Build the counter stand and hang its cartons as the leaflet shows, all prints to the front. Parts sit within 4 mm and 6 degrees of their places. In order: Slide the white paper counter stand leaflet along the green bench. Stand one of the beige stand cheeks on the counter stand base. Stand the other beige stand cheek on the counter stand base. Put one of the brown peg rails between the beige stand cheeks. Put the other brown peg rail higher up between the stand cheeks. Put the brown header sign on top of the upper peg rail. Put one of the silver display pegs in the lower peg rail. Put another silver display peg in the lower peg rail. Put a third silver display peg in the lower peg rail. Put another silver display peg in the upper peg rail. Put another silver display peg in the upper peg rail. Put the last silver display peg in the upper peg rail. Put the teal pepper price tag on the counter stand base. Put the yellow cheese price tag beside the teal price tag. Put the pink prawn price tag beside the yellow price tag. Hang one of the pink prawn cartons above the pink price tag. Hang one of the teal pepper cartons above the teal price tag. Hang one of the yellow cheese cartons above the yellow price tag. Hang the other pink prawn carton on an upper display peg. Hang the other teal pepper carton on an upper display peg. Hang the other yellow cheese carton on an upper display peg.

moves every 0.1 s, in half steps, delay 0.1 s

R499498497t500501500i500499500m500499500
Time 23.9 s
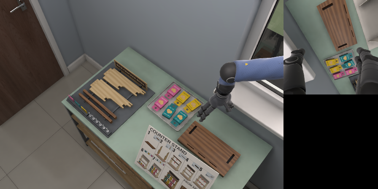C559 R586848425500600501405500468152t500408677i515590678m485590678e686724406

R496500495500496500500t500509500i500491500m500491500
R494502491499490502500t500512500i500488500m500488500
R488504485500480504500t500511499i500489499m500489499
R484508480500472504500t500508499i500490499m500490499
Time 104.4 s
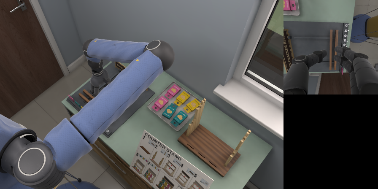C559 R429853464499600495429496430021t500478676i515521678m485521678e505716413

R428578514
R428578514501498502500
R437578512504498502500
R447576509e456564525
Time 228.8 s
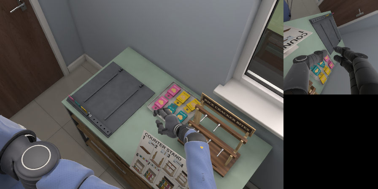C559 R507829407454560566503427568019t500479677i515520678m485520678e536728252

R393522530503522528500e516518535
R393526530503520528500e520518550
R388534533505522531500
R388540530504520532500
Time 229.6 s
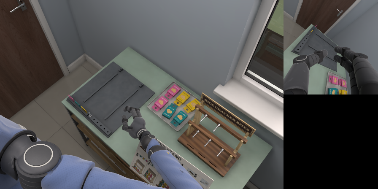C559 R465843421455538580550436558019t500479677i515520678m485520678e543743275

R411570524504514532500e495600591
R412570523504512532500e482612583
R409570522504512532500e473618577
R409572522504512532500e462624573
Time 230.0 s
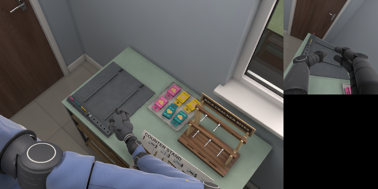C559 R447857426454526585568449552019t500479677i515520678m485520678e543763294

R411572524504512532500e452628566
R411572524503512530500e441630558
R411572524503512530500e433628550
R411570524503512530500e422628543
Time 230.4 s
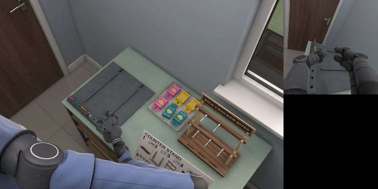C559 R430871432456513589582465545019t500479677i515520678m485520678e534788309

R415570523503512530500e416620538
R423570524502512526500e415610533
R439566525501508519500e423588527
R456562528501506512500e438568524
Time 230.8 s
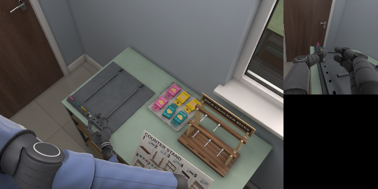C559 R414886438461502592591483538019t500479677i515520678m485520678e517813318

R473550525
R484538519
R493520510
hold
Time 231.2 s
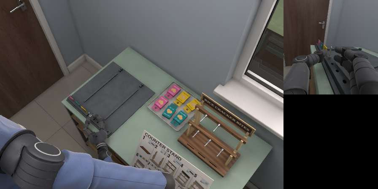C559 R408897443464499593592487536019t500479677i515520678m485520678e507824322

hold
hold
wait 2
R500500500
hold
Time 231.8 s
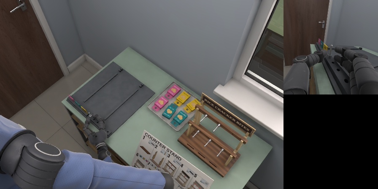C559 R407898443464500593592487536019t500479677i515520678m485520678e506824322

hold
hold
R491500512
R486500525
R484500532
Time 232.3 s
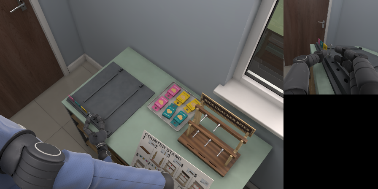C559 R407898444464500593592487536019t500479677i515520678m485520678e506825323

R486500528e491504522
R489498516e496502515
R496498505e501498504
Re502498499
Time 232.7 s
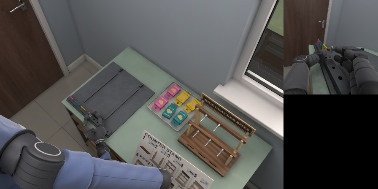C559 R405898450464500593592487536019t500479677i515520678m485520678e504826327

hold
Rt500505500i500496500m500496500
Rm500495500
R497498500t500506500i500496500
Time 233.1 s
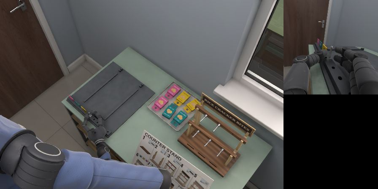C559 R405898450464500593592487536017t500480677i515519678m485520678e504826327

Rt500506500i500496500m500495500
Rt500505500i500496500m500495500
Rt500501500i500495500m500499500
Rt500503498i500499499m500498499
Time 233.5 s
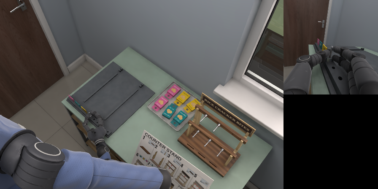C559 R405898450464500593592487536006t500486677i515515678m485515678e504826327

Rt500506497i500498498m500496498
Rt500510496i500496498m500494497
hold
Rt500508497
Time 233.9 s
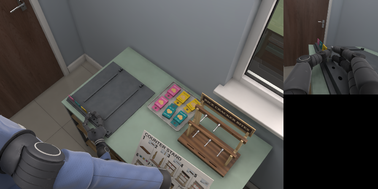C559 R405898450464500593592487536005t500487677i515514678m485514678e504826327

Rt500507497i500495498
hold
hold
R497482500
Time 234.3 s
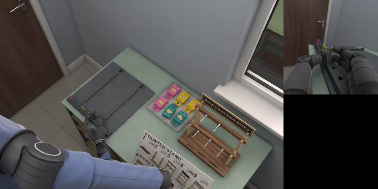C559 R405898450464500593592487536004t500488676i515514678m485515678e504826327

R497464500
R500446500e528474497
R503432498499500498500e538464497
R520418490497498492500e560438490
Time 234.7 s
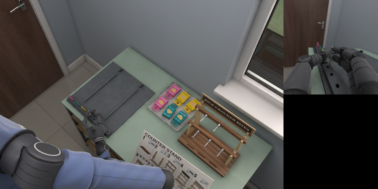C559 R405890450464500593593487536004t500488676i515514677m485515678e507823326

R546414481495494484500e583408478
R569420472494490475500e597384466
R584432465493486468500e598370457
R590438463491486464500e590362451
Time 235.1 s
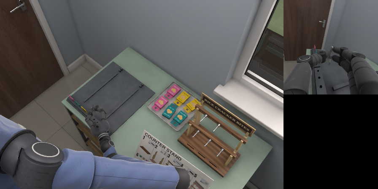C559 R416874445461510592589476540004t500488676i515514677m485515678e522806322

R591440465491486464500e579360442
R591440465491486464500e567360436
R591440465489486466500e556362428
R590438463489484466500e544366422
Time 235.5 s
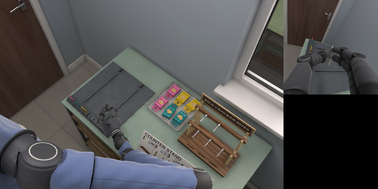C559 R435862437458526587576458550004t500488676i515514677m485515678e538779310

R588438465489484466500e533374416
R591440465489486466500e522382412
R591440465491486464500e509396408
R589440466490486463500e502404409
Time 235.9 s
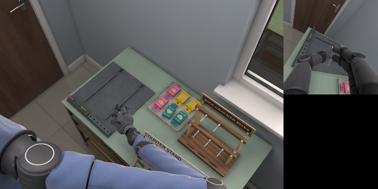C559 R455850429459543580559445559004t500488676i515514677m485515678e545753293

R589440466488486464500e493418410
R589440466488486464500e489428411
R591442465489486466500e484440415
R591444465488486467500
